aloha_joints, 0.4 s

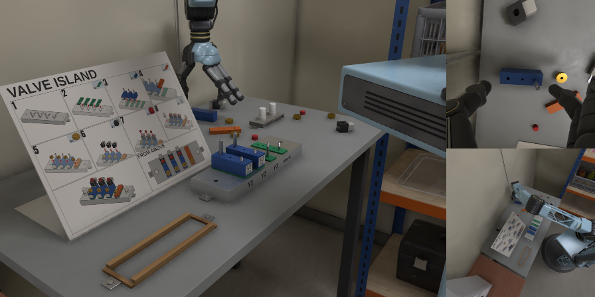R joints -42 68 -47 75 53 59 126, 838 231 74, 0 0 -100, -77 -63 -1, 103, tips 0 -64 176, 30 120 161, 0 61 178, -30 125 157. Torso joints 549. Base. Camera -406 702 460, 84 -37 -39, -40 -91 -1
[-0.737, 1.192, -0.827, 1.317, 0.930, 1.025, 2.205, 0.67, 0.000, -0.064, 0.176, 0.030, 0.120, 0.161, 0.000, 0.061, 0.178, -0.030, 0.125, 0.157, 0.549, 0.000, 0.000, 0.000]

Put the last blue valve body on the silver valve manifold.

[-0.731, 1.219, -0.819, 1.314, 0.951, 1.005, 2.201, 0.68, 0.000, -0.065, 0.176, 0.030, 0.125, 0.156, 0.000, 0.062, 0.178, -0.030, 0.124, 0.156, 0.549, 0.000, 0.000, 0.000]
